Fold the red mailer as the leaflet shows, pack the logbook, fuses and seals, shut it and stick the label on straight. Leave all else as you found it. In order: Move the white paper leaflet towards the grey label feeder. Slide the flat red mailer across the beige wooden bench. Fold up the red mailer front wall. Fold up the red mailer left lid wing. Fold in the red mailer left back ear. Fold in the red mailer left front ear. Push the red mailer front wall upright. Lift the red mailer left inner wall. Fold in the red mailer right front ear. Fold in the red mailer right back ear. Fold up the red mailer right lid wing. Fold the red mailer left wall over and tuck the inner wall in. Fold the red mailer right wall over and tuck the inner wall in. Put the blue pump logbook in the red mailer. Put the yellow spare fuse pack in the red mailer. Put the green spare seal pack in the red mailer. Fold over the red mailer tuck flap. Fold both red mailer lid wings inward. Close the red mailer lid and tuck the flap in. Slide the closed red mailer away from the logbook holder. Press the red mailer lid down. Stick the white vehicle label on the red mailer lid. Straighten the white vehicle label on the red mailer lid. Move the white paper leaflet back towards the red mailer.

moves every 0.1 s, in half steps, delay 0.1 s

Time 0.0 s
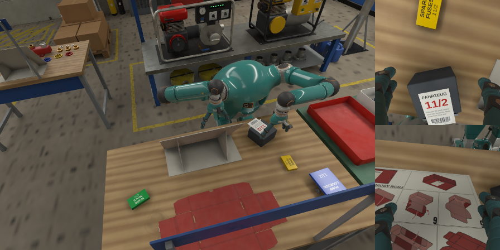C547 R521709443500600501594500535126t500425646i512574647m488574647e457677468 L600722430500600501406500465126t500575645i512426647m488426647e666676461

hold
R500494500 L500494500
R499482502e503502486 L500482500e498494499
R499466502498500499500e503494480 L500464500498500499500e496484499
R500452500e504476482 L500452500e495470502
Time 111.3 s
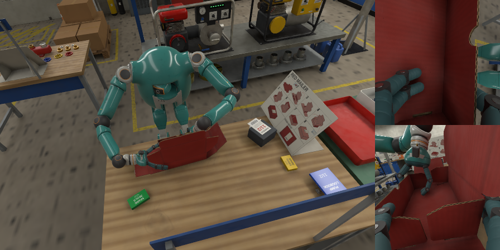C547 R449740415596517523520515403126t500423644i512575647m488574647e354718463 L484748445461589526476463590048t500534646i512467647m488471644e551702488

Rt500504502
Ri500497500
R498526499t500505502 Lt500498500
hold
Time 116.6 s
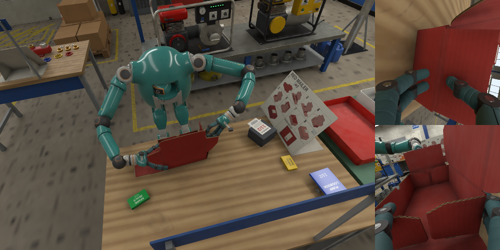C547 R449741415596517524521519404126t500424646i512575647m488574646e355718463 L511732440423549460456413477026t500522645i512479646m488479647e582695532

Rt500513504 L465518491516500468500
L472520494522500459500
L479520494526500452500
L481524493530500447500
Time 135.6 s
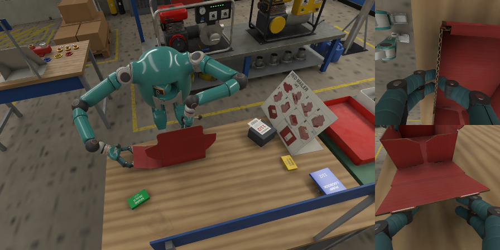C547 R405749418582557499501497400057t500462646i512537646m488536646e322699482 L478739454476597494523499403000t500506643i512493645m488492645e560679490

L503514497
R500500500 L504516495
L504518495
L504518495
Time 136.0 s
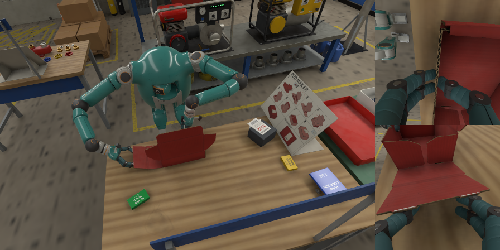C547 R405749418582557499501497400057t500462646i512537646m488536646e322699482 L478740453476597493523499403000t500506642i512492645m488492645e559679490

L503518497
Ri500499501
hold
hold
R501492498523514496500t500508500i500492500m500492500 L503520499
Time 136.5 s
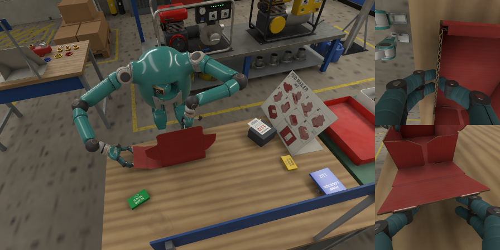C547 R405749418582557499501497400057t500462646i512537647m488536646e322699482 L478740453476597494523499403000t500506642i512492645m488492645e559680490

R501486496543530493500t500512500i500488499m500488500
R501482496552536492500t500512500i500487499m500488500
R503482497555536490500t500505499i500495499m500497500
R507482498557534491500t500514496i500489498m500490498
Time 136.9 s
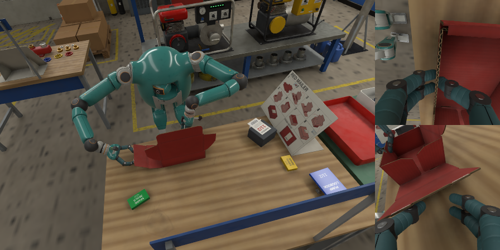C547 R405746418585553499482528406034t500474646i512525647m488525646e322698482 L478740453476597493523499403000t500506642i512492645m488492644e559680490

R512482502556532493500t500522492i500483495m500483495
R518480504556530493500t500521491i500482494m500482494
R521478506558532494500t500512496i500489497m500489497e498472495
R525476507559530496500t500482508i500511504m500510504e498468495
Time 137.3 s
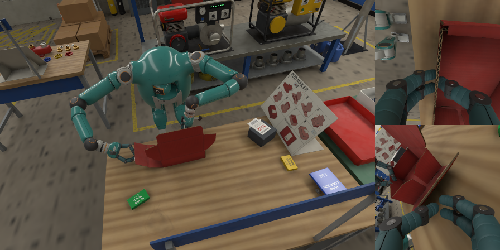C547 R408742419587548500465564432000t500496637i512508642m488509642e321695482 L478740453476597493523499403000t500506642i512492645m488492644e559680490

R531474509556530497500t500475510
R542474513556530499500t500475508i500511504
R549476516556528499500t500484503
R562478517549526501500
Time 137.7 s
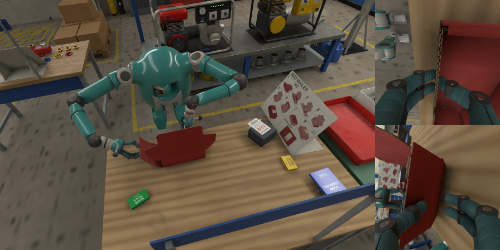C547 R415736422588547501455585473030t500473647i512520646m488520646e322689480 L478740453476597493523499403000t500506642i512492645m488492644e559680489

R570486517538520501500t500496501
R575494517522512504500t500499500
R574504514508504507500t500503500
R569510509501502513500t500505499
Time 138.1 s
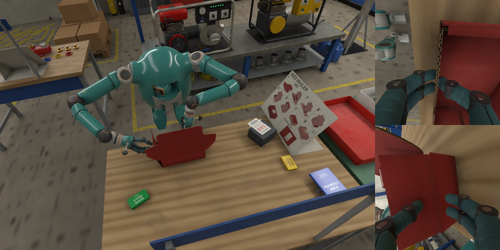C547 R430733426587549502451587499036t500468648i512521647m488521646e325687476 L478740453476597493523499403000t500506642i512492645m488492644e559680489

R559516503501502522500t500506499e540476455
R544518501500502534500t500506499e543454454
R531520503499502549500t500505499
R523520502499502559500t500504499
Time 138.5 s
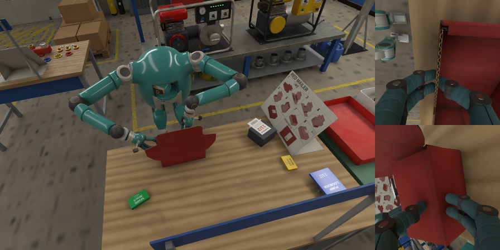C547 R440736428577564501436577499030t500474646i512521647m488522646e333682467 L478740453476597493523499403000t500506642i512492645m488492644e559680490

R521522501502502565500t500505499
R517526500501500566500
R515530499498498568500m500497500
R515536499498494568500e622476447
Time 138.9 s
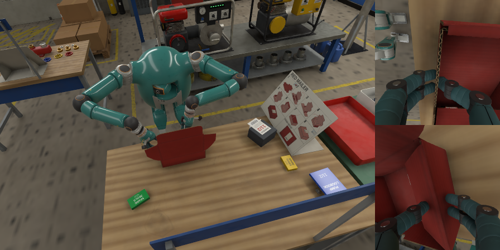C547 R443740428540592501409540497026t500478645i512521647m488523646e348672455 L478740453476597493523499403000t500506642i512492645m488492644e559680490

R514538497498490563500e620482457
R508526496498492540500m500495500
R501514498500498517500
Rm500494500
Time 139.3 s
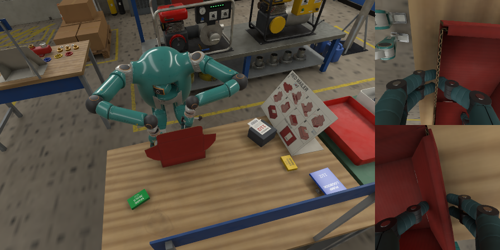C547 R445745428506600500401506491028t500478645i512522647m488524647e370668447 L478740453476597493523499403000t500506642i512492645m488492644e559680489

Rm500493499
Ri500498500m500494499
R497508497503498499500t500500501i500494500m500497499
R495508496502498494500m500498499
R491508495503498492500t500506498i500496498m500493498
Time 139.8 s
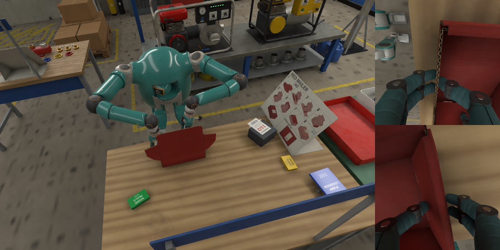C547 R444745428505600500401505491027t500478646i512520647m488523647e370668447 L478740453476597493523499403000t500506642i512492645m488492644e559680489

R491506495502496494500t500516494i500490496m500486496
R491506495502496494500t500525488i500485493m500481493
R491502495502496494500t500523489i500486494
R493502495501498496500t500521490i500485495m500483494
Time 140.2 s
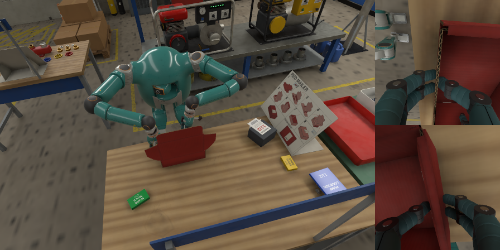C547 R443745428510599501401510489017t500483644i512515645m488517646e367669447 L478740453476597493523499403000t500506642i512492645m488492644e559680489

Ri500486495
hold
Rt500522490i500487495m500485495
L503522499
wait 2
R496500494502500494500
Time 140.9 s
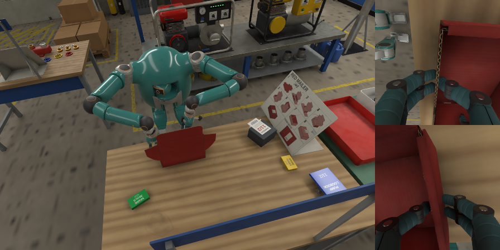C547 R443745428512599502402512488015t500483644i512514645m488516646e366669448 L478740453476597493523499403000t500506642i512492645m488492644e559680489

R494498493502500488500
R493498495503500486500
R493496495503500486500
R494496493502500488500
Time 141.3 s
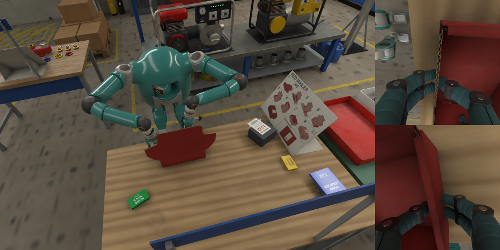C547 R443745428518598503403519488015t500482645i512513645m488516646e362670449 L478740453476597493523499403000t500506642i512492645m488492644e559680489

R496496494502500490500
hold
R498498495501502496500t500524488i500489496m500487495
R498498495
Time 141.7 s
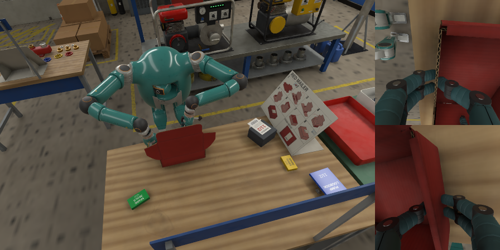C547 R442745428524597504404525488015t500482645i512512645m488515646e359671450 L478740453476597493523499403000t500506642i512492645m488492644e559680489

hold
hold
R500500496499500502500t500520490i500491497m500489496
R501504496500500506500t500509497i500496499m500495499
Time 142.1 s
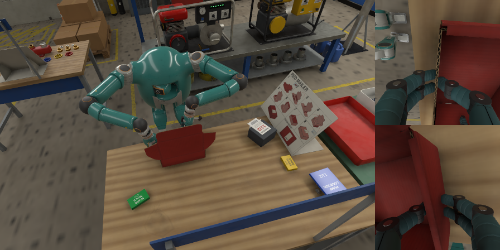C547 R442745428525597505404525489015t500482645i512512645m488515646e359671450 L478740453476597493523499403000t500506642i512492645m488492644e559680489

R505510498498500512500t500499500i500501500m500501500
R509516499498500518500t500498500i500502500m500502500
R510520502497500520500t500498500
R512522502498500518500
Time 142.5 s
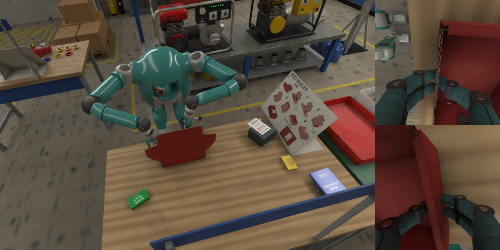C547 R443746427516599503402516488018t500480645i512514645m488517646e364671448 L478740452476597493523499403000t500506642i512492645m488492644e559680489

R508518501499500515500
R506512502499500508500
R504508501
Ri500497499m500497499
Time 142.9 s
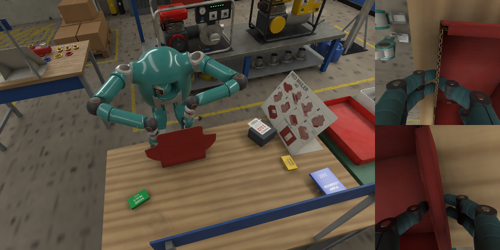C547 R444749428506600501401506488023t500478645i512517645m488520646e370671446 L478740452476597493523499403000t500506642i512492645m488492644e559680489

R502506501502500501500m500496499
Ri500496499
Rt500503499i500499500m500498500
Rt500512496i500493498m500491498
R500506500501500498500t500521492i500486496m500485495
